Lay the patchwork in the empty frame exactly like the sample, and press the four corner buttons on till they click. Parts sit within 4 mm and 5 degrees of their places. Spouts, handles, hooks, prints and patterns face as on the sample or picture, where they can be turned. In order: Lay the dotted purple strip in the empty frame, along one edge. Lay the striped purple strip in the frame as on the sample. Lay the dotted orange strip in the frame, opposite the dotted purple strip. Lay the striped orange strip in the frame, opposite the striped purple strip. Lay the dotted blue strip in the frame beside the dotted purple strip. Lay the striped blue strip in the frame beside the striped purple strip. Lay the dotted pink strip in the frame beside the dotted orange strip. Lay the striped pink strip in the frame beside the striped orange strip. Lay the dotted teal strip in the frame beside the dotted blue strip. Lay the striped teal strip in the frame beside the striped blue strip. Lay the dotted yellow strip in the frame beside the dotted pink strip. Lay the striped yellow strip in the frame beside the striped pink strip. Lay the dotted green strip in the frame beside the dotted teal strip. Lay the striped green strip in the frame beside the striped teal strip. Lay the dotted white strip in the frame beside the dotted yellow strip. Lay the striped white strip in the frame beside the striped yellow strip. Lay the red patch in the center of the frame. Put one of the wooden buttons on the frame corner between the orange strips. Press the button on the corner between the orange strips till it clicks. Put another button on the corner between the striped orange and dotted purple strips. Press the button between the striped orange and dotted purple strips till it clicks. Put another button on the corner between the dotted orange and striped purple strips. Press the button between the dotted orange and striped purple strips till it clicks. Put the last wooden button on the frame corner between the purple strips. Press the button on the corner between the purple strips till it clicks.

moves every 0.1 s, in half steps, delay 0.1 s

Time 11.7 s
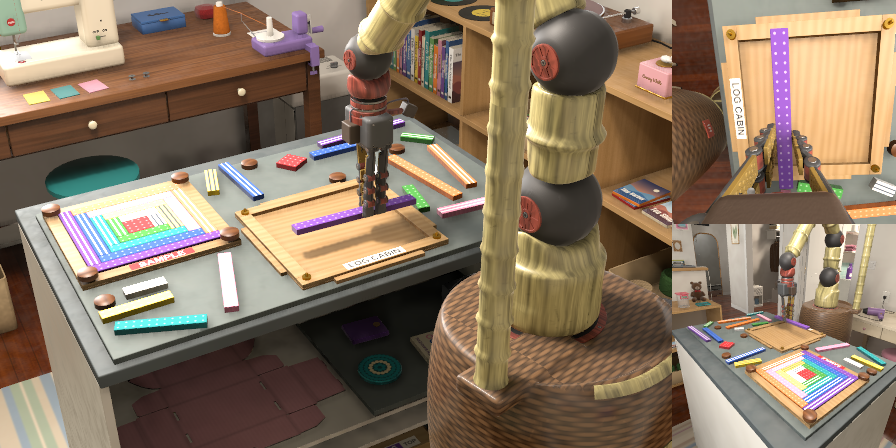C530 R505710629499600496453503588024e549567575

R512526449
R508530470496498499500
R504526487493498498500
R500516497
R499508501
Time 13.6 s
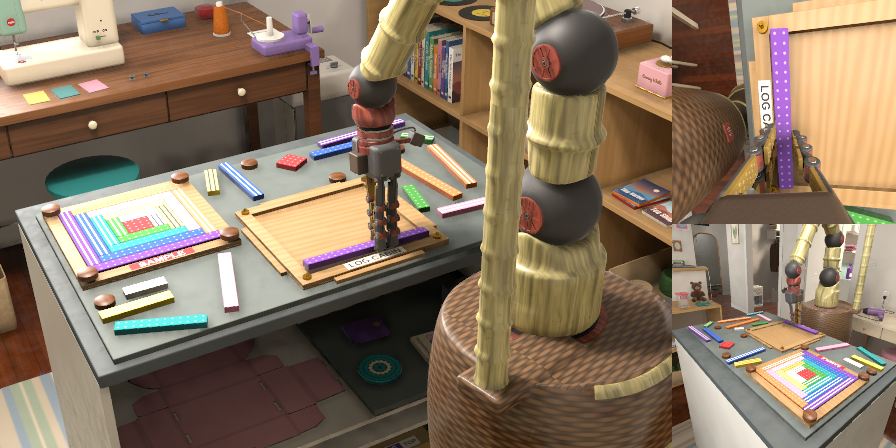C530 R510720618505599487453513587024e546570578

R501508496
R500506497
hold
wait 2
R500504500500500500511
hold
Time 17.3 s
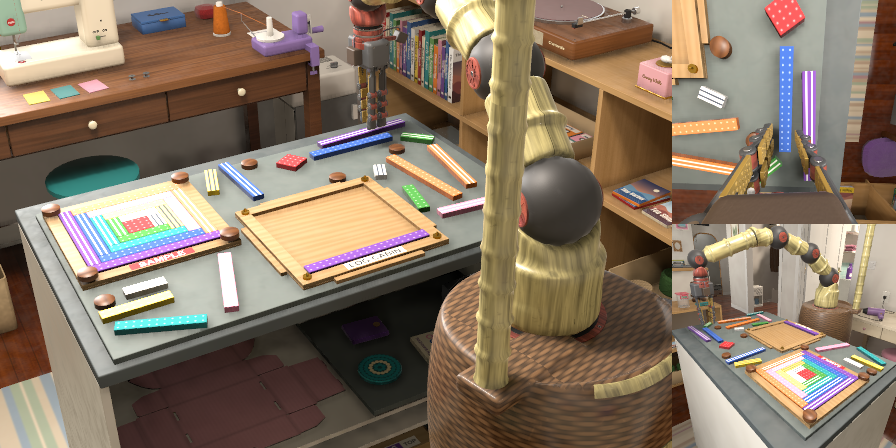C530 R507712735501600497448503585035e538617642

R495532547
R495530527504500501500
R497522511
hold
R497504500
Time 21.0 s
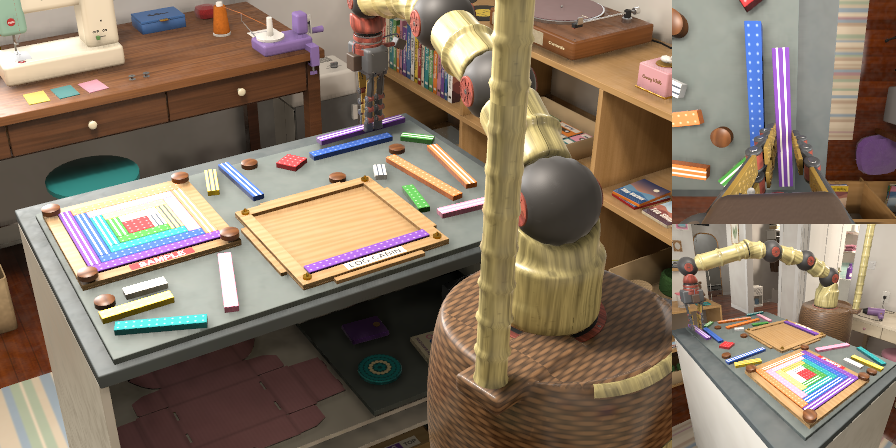C530 R506718745500600500449500586024e538630648

R475470425499530499500
R468480409497536500500
R465490397497538500500
R464498393497538500500
R462502392497538500500
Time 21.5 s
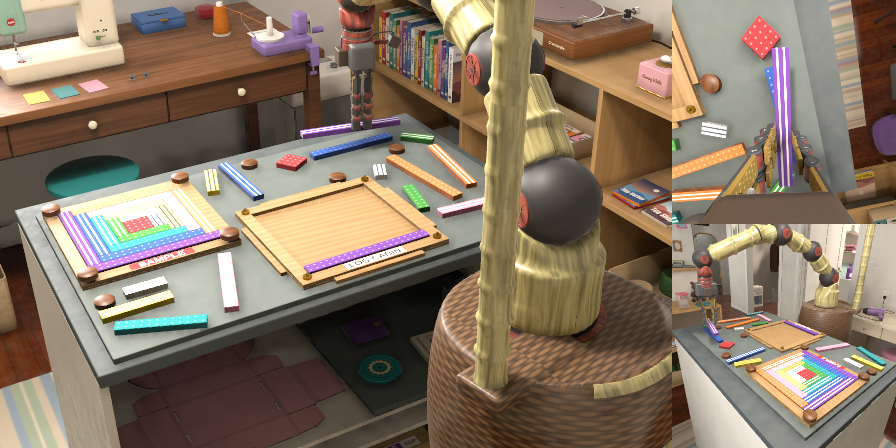C530 R500710726500600499474501597024e536608635

R462502392497538500500
R464502393496538501500
R464502393496538501500
R464502393497538500500
R464502393497538500500
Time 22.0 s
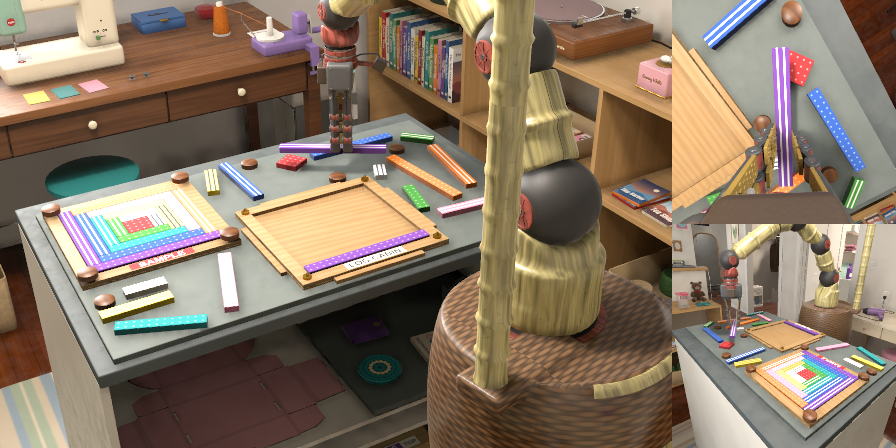C530 R491710697499600498509502600024e534592618

R464502393496538501500
R462502395497540503500
R462502395497540503500
R462502395499538501500
R462504395497538500500
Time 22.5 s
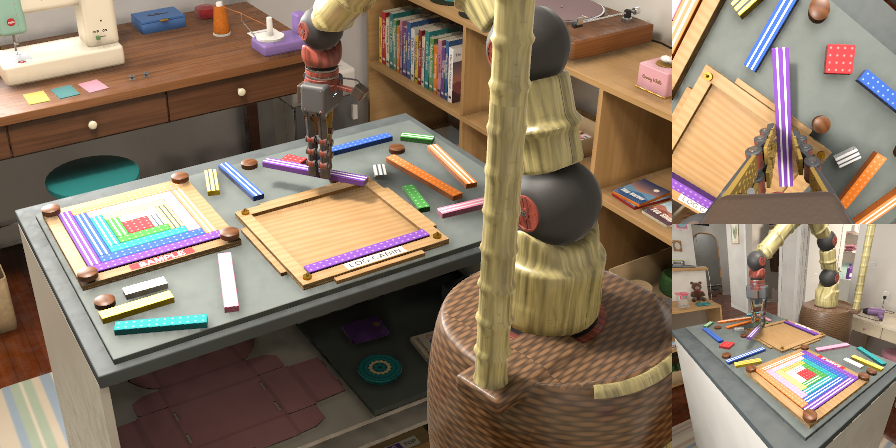C530 R482710669497600499543502590024e532582601

R462504395496538501500
R465502395496538501500
R464502396497538503500
R465502400497538503500
R469506410497538503500
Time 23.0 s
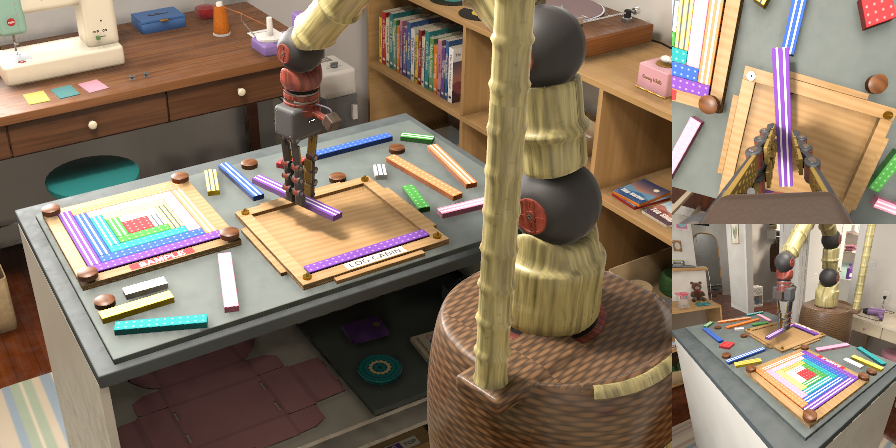C530 R472710641496600499571503571024e532575586

R474516430499534501500
R481526449499528501500
R488532470496518504500
R495526489494508506500
R497516500
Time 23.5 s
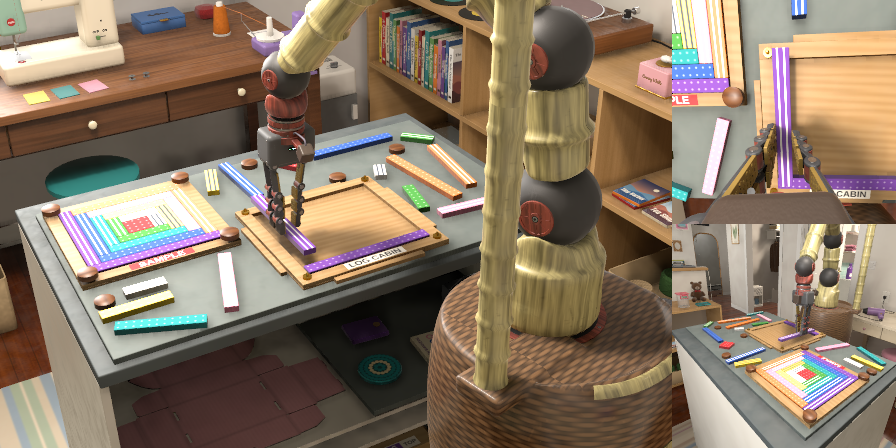C530 R467714623494600500587505549024e530574579

hold
hold
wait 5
R500504503
R501504504
hold
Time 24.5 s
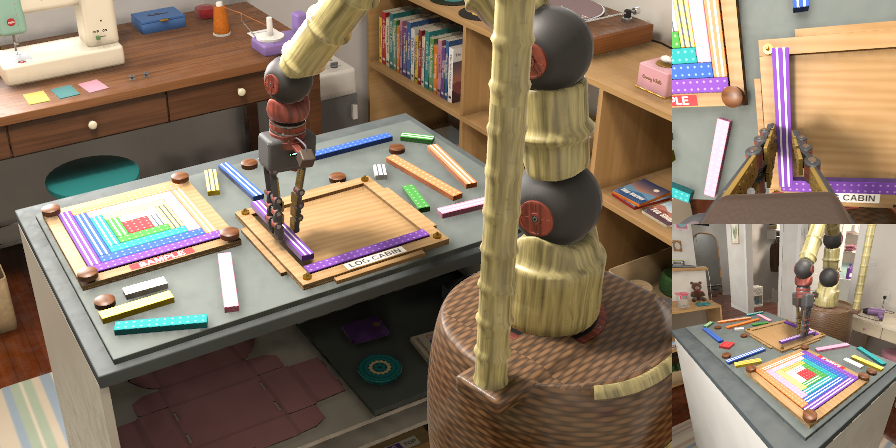C530 R466716623493600498587507548024e529575580

hold
R500504503
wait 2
R503508503503500500500
R503512503
R504514499
R506514494
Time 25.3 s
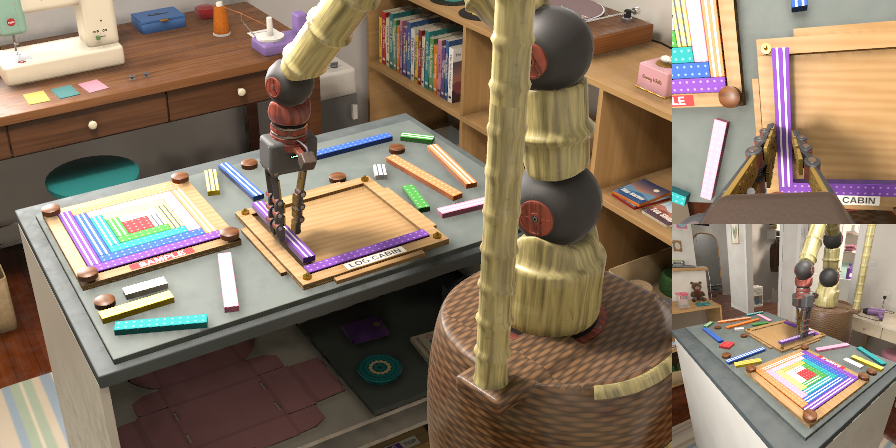C530 R467717623493600499587507548024e529575580

R504516496499500499500
R500516500
R499516501497500497500
R496510501
R496506501
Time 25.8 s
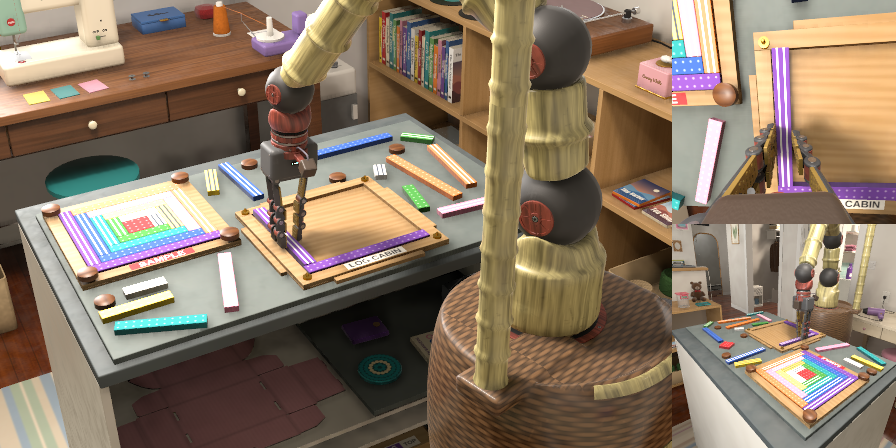C530 R467720622494600498587506548024e528576581

hold
hold
R499504501499502501500
hold
hold
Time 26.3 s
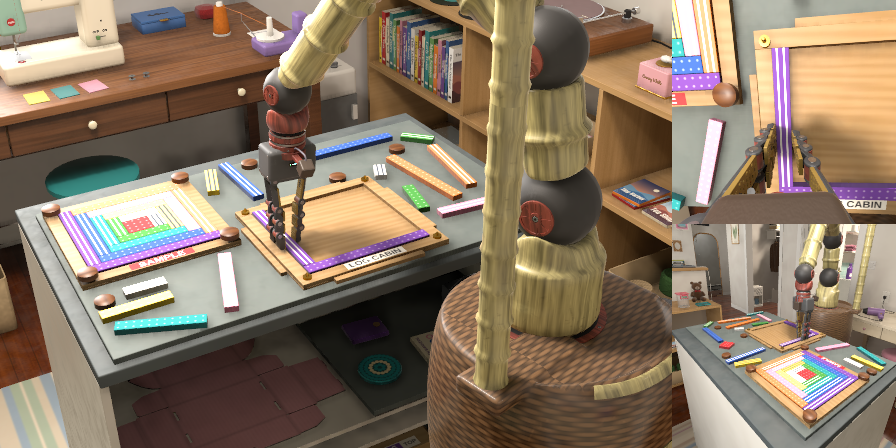C530 R467721622494600497588506548024e527577581

R500504503500500500511
hold
hold
hold
hold
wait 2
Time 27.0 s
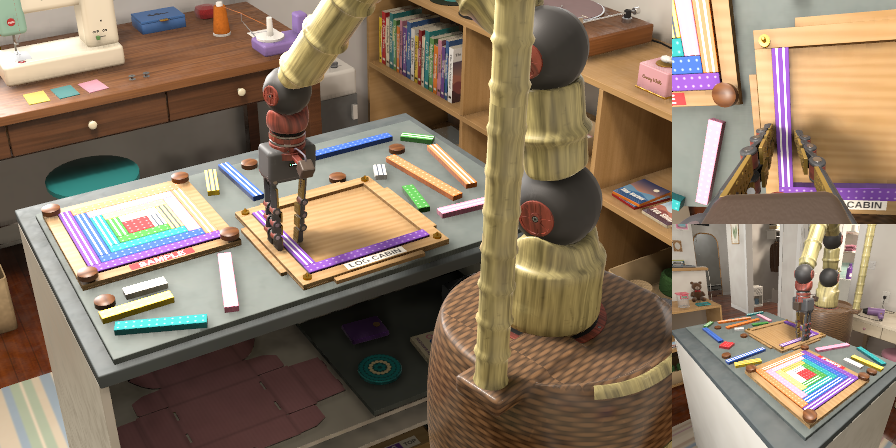C530 R467721622494600497587506548035e527577581

hold
R500498503
R503480506
R510462510
R524454525
R540462539501498499500
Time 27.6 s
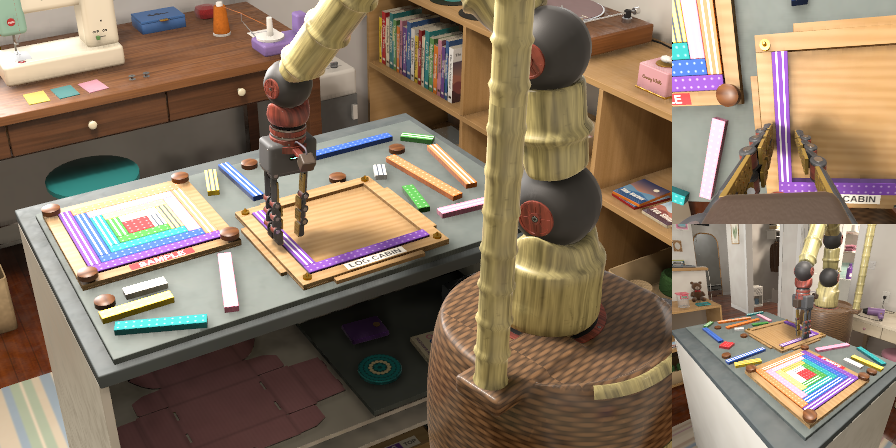C530 R467717623494600497588506548035e529575580

R557480553
R569496564500496497500
R578504572
R582502577500496497500
R585504577501496496500
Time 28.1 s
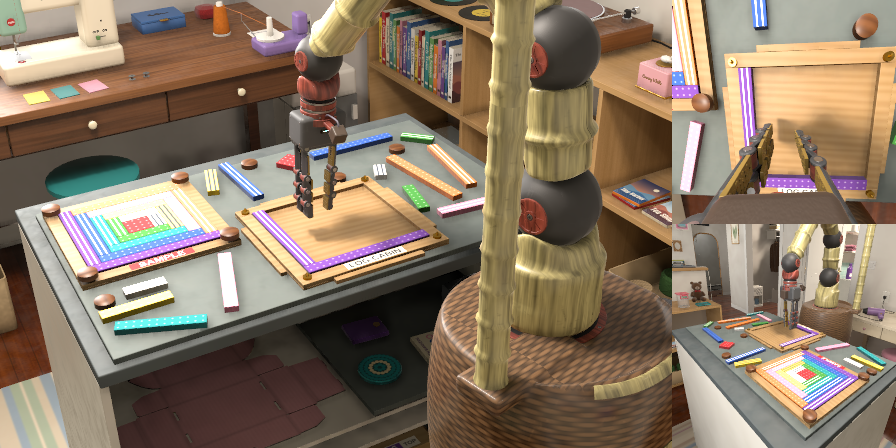C530 R482711636495600498586506550035e538572583

R585504577
R585504577501496496500
R583504578
R583504578503496497500
R583504578504496496500
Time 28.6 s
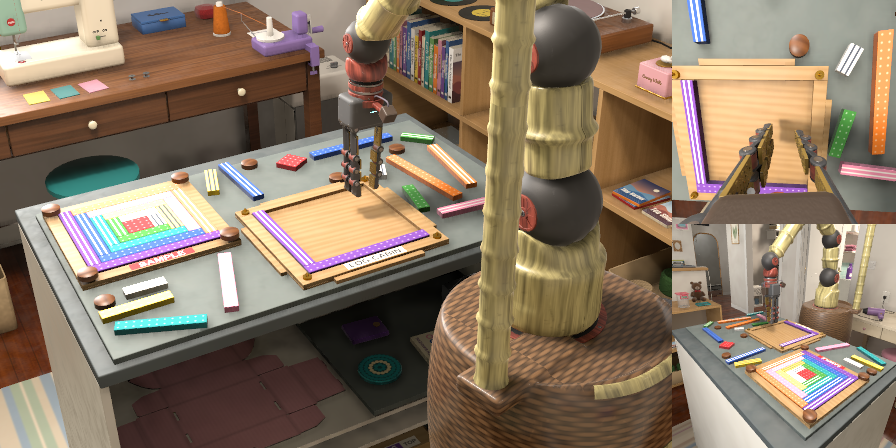C530 R504711656496600497585504553035e545573591

R585502577
R582504577501498496500
R579508574501496496500
R571516568
R557524553503496497500
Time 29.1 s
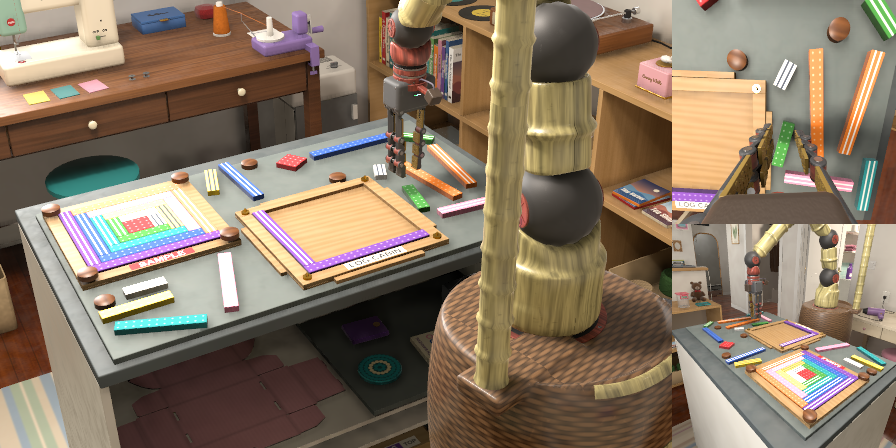C530 R526711675498600498583503555035e552576601

R540530539
R524532525
R510528513
R503518506
hold
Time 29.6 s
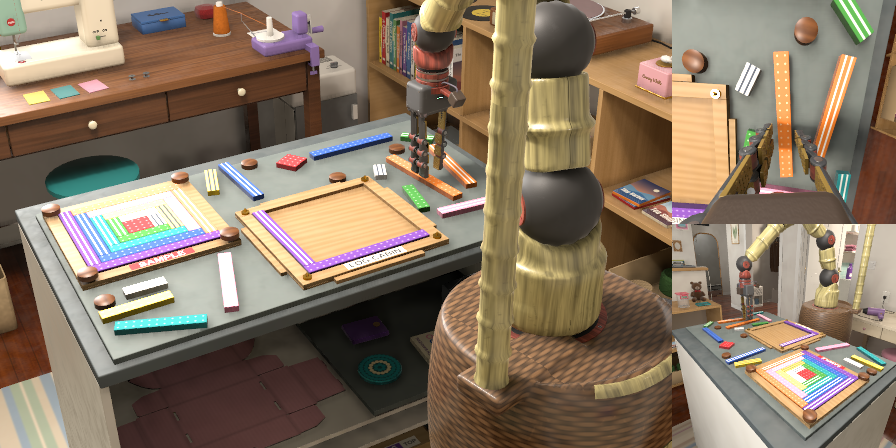C530 R536718684499600499582501557035e555581609

hold
hold
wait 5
R496502501
hold
hold
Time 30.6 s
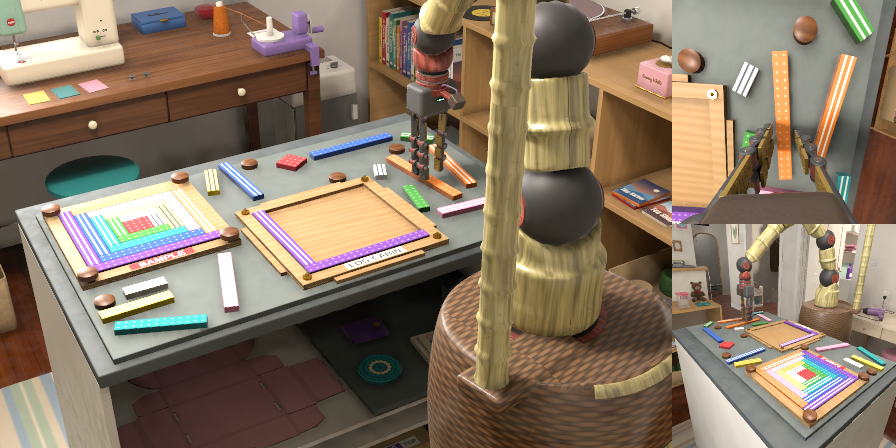C530 R536718684499600500582501557035e555581609

hold
R497512500500500497500
R496520499
R494524500
R496520501
hold
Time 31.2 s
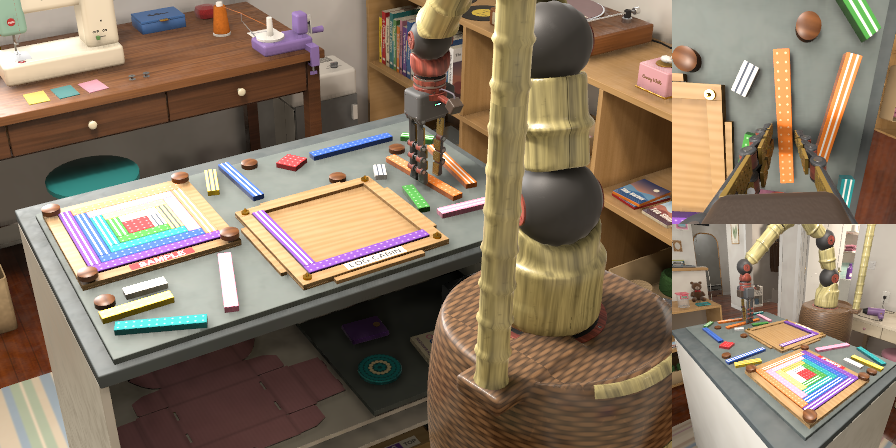C530 R536721684500600500582500557035e554582610

hold
hold
R500504500
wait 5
R499504501500500500484
hold
hold
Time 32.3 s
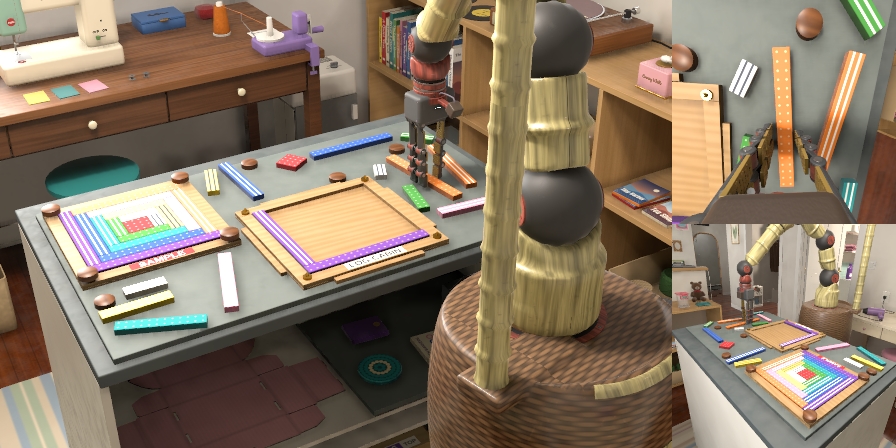C530 R536722684500600500582500557035e554583610

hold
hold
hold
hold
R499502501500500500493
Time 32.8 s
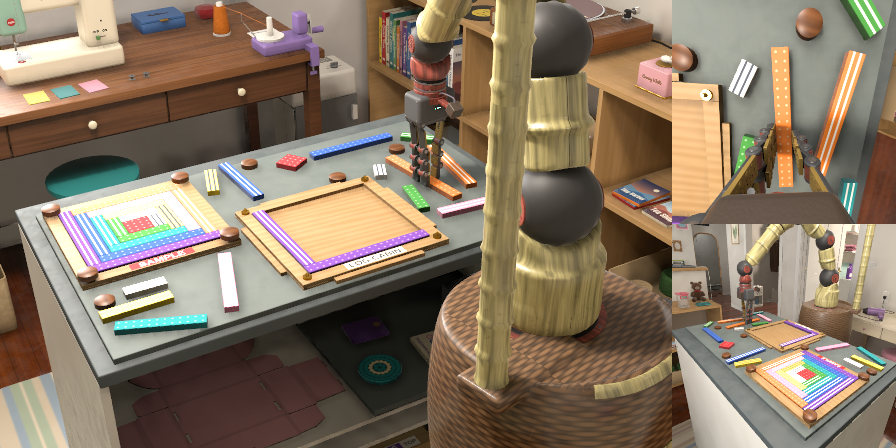C530 R536722684500600500582500557024e554583610

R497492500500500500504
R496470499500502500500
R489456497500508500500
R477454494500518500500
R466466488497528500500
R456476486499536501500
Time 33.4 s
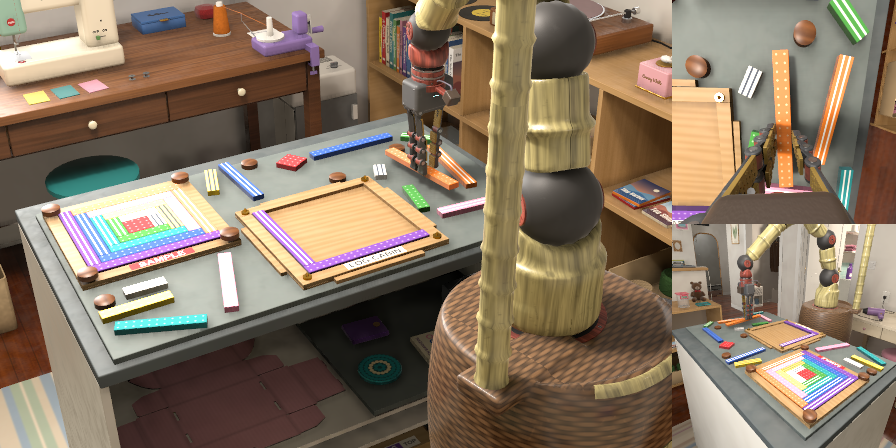C530 R534714683500600500586500551025e554579606

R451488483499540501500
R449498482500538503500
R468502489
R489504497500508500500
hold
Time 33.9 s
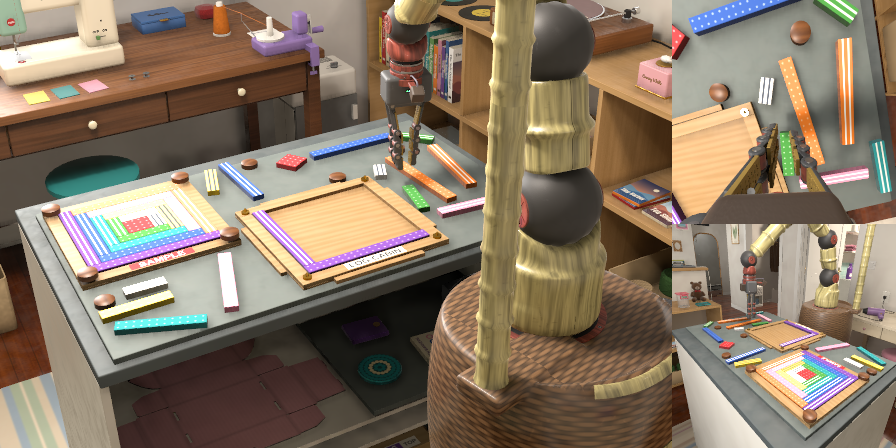C530 R523711679499600500597501524018e551577602

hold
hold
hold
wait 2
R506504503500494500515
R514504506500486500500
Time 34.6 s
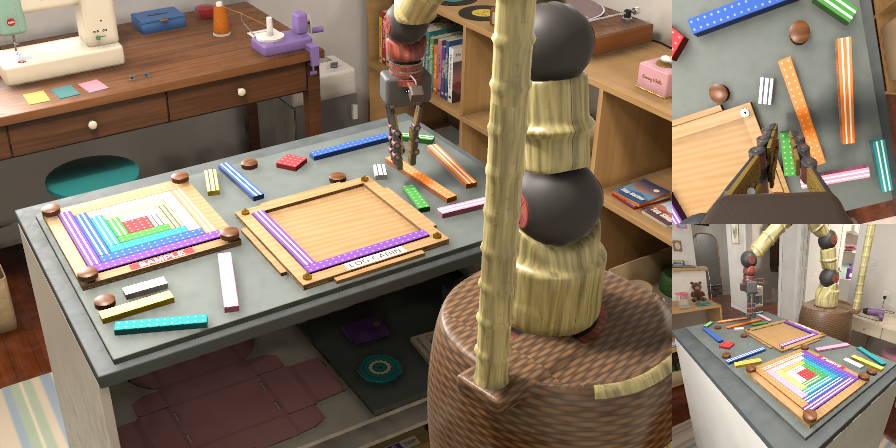C530 R523711679499600500597501524018e551578603

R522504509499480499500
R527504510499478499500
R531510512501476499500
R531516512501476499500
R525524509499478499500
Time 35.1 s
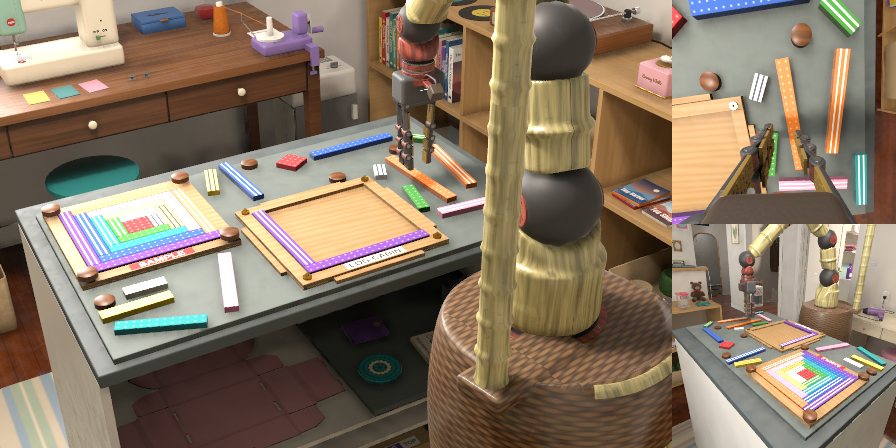C530 R530712681500600500591500542033e553578604

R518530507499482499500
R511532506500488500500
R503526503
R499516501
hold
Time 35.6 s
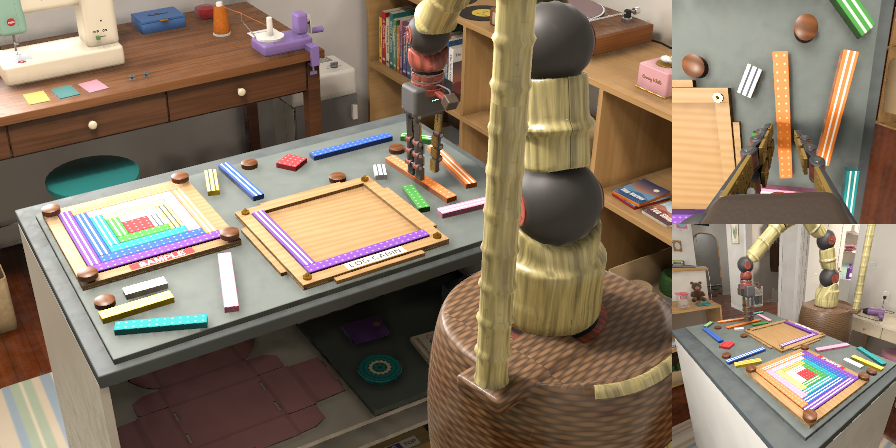C530 R534718682500600499586501552033e554581608

hold
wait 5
R499512501
R499522501
R499526501
R497520503
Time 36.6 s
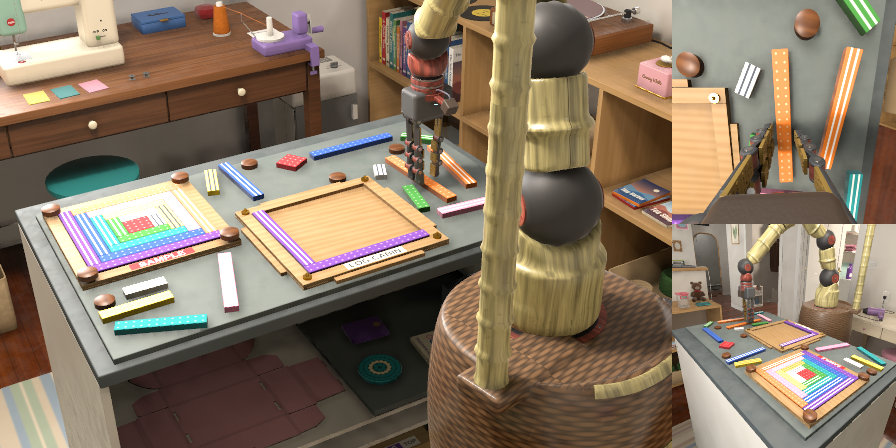C530 R534721682500600499586501551033e554582609

R499512501
R499506501
hold
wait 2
R499502501500500497486
hold
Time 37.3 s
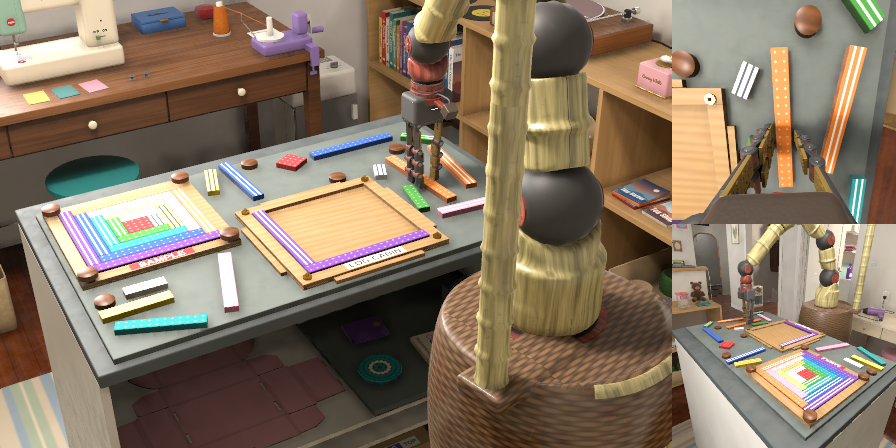C530 R534722682500600500586500551033e553583610

R497504500500500500500
hold
hold
R499502501
hold
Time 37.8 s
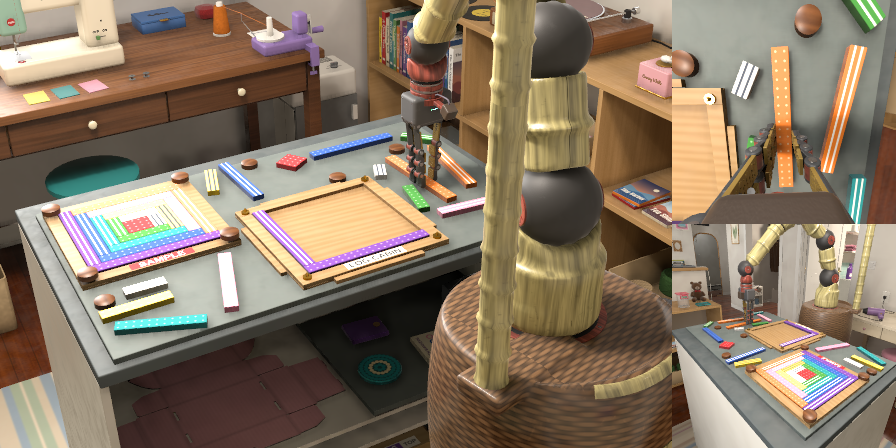C530 R534722682500600500586500551024e553583610

R499502501500500500493
R499498501500500500504
R496482501
R493462498500504500500
R482454495500514500500
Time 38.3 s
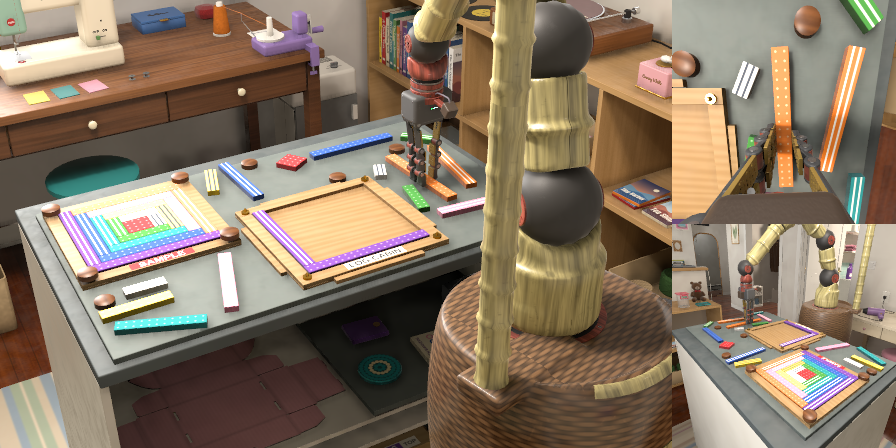C530 R534721682500600500586500551024e554582609

R475458491500522500500
R463472488499530501500
R455482485499536501500
R449494482499538501500
R449500482501538501500
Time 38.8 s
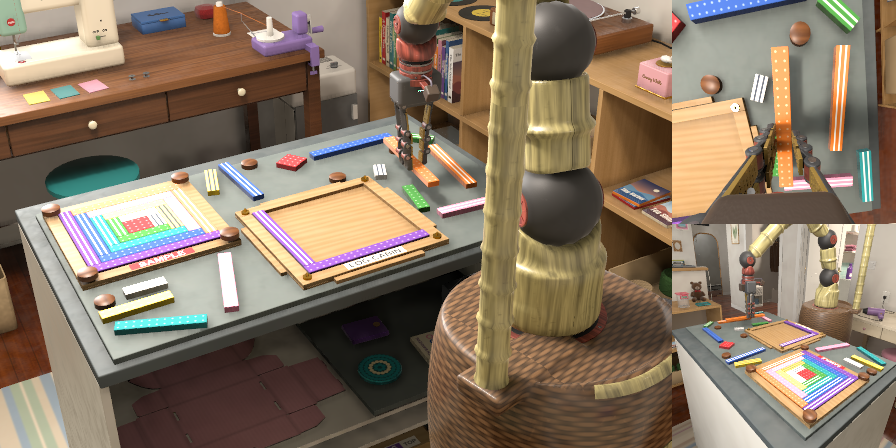C530 R527711680500600500595500532024e552578603

R448504481500538503500
R447504482500538503500
R448502483500538503500
R448502483501538501500
R448502481501538501500
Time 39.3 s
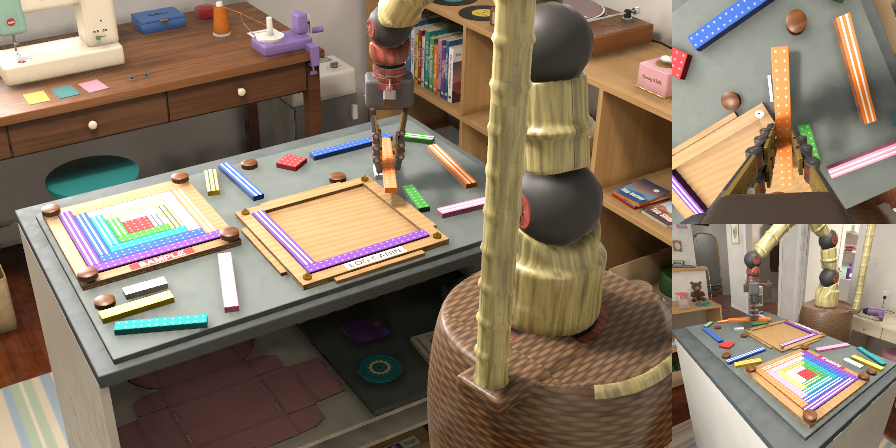C530 R512711674499600501600502494024e546577600

R447502482500538503500
R447502482500538503500
R448504483499538501500
R449504482500538500500
R449504482501538501500
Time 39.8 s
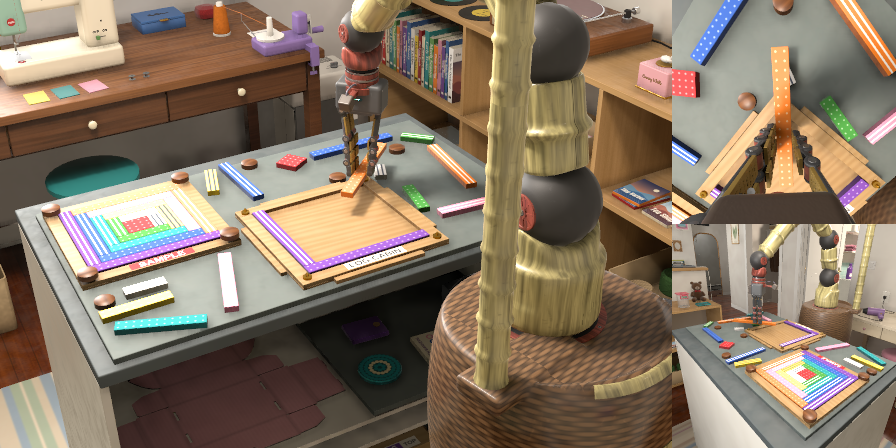C530 R500710670498600502593502464024e541577598

R448502483501538501500
R448502483500538503500
R448504483501538501500
R449504482501538501500
R451504483501538501500
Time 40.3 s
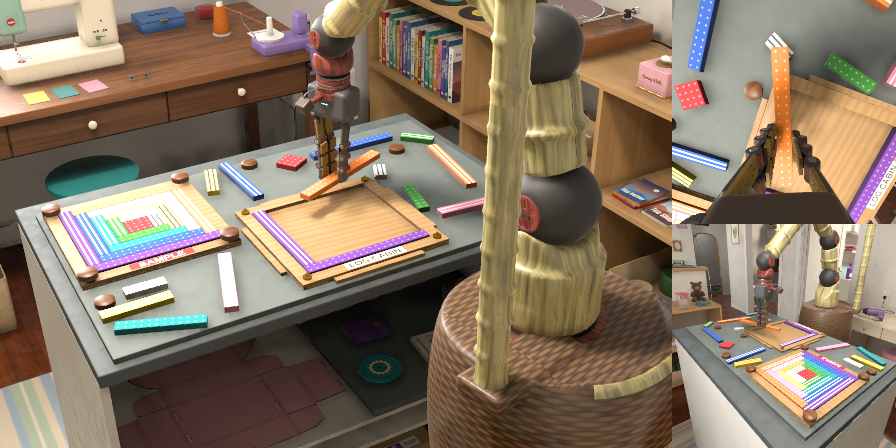C530 R487711665499600504575503434024e536578596

R455504485500538503500
R465516489500534500500
R473526492501528501500
R483532497503518503500
R492526500504508504500
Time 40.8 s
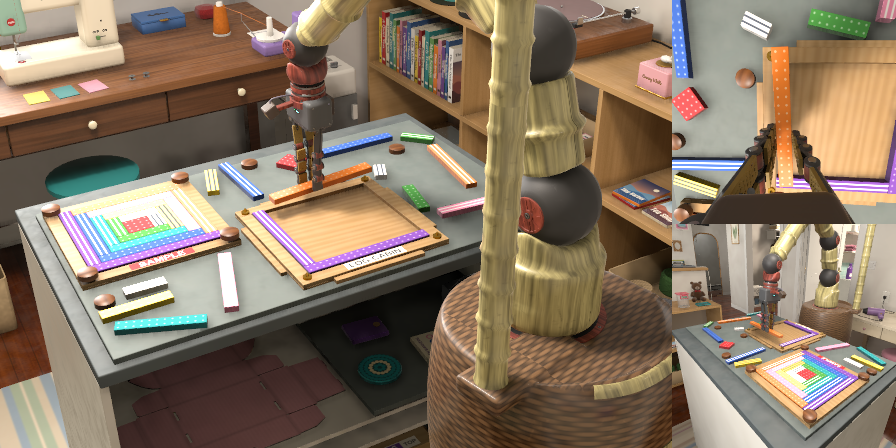C530 R477713661500600505551504414024e530581596

R497518500
hold
hold
hold
hold
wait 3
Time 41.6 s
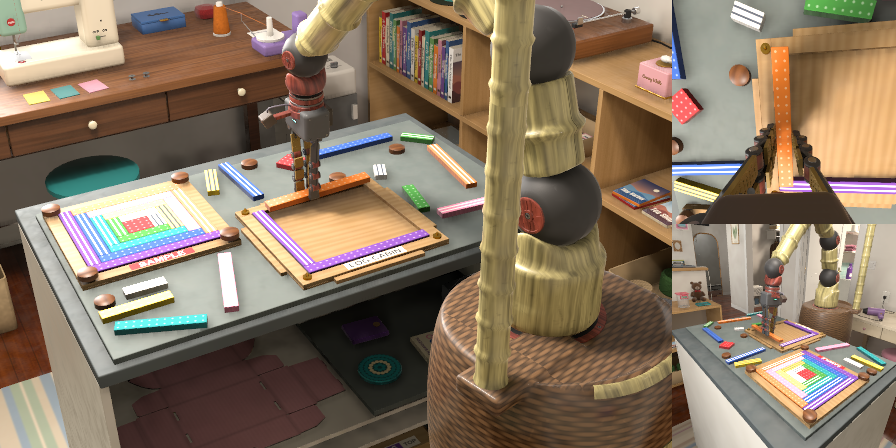C530 R476716660498600507548507413024e529581596

hold
R501502504
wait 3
R499510501504500501500
R499514501506500503500
R496516499
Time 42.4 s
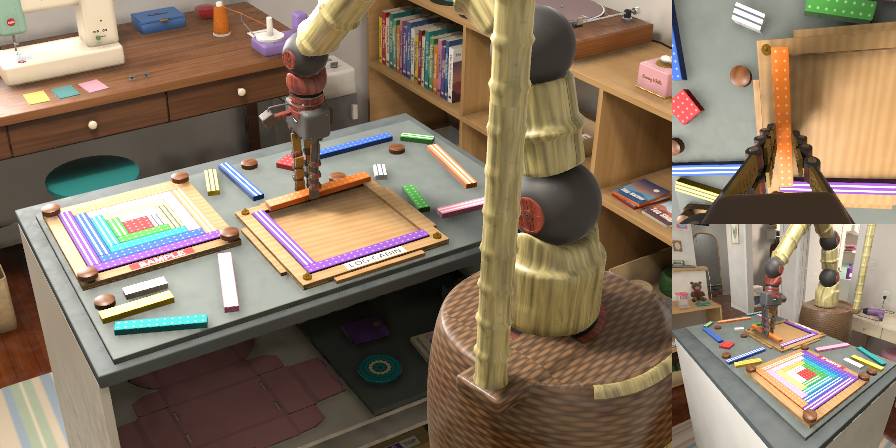C530 R476717661498600508548508413024e529581596

R492516497
R494518497
R499516501500500503500
R500514506
R500510508499500501500
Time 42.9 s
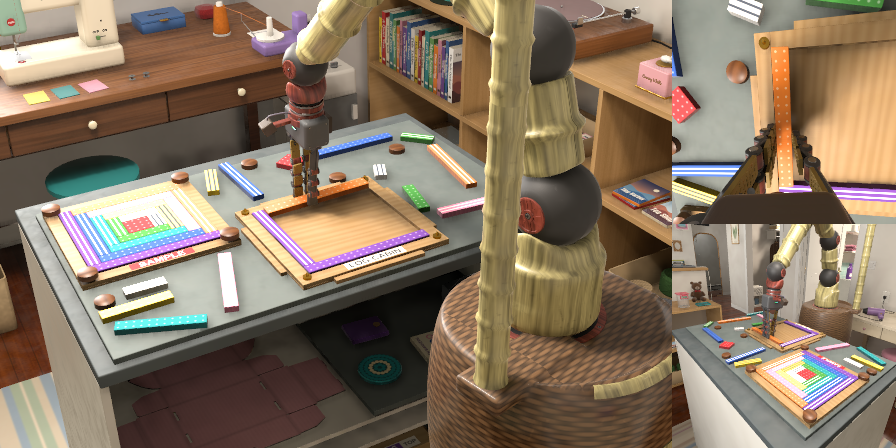C530 R475720660496599510548510413024e528582596

R498506507499500501500
hold
hold
R499502504500500500511
hold
